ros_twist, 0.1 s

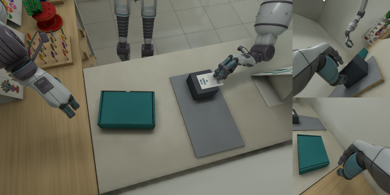R 760 -181 1047, -1 0 -100, 68 74 0, 13, tips 22 41 153, 30 75 155, 6 75 155. L 530 445 908, 56 -60 -57, -17 59 -79, 42, tips 22 -27 153, 30 -89 155, 5 -90 154. Base. Camera 977 75 1633, -40 2 -92, -4 100 4

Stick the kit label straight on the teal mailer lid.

right_twist: {linear: {x: 0.000, y: 0.000, z: 0.000}, angular: {x: 0.00, y: 0.00, z: 0.00}}
right_gripper: {position: 0.013}
right_thumb: {thumb_x: 0.000, thumb_y: 0.000, thumb_z: 0.000}
right_index: {index_x: 0.000, index_y: 0.000, index_z: 0.000}
right_middle: {middle_x: 0.000, middle_y: 0.000, middle_z: 0.000}
left_twist: {linear: {x: -0.007, y: -0.005, z: 0.000}, angular: {x: 0.00, y: 0.00, z: 0.00}}
left_gripper: {position: 0.040}
left_thumb: {thumb_x: 0.001, thumb_y: -0.019, thumb_z: 0.000}
left_index: {index_x: 0.000, index_y: 0.020, index_z: 0.000}
left_middle: {middle_x: 0.000, middle_y: 0.019, middle_z: 0.000}
cmd_vel: {linear: {x: 0.000, y: 0.000}, angular: {z: 0.00}}
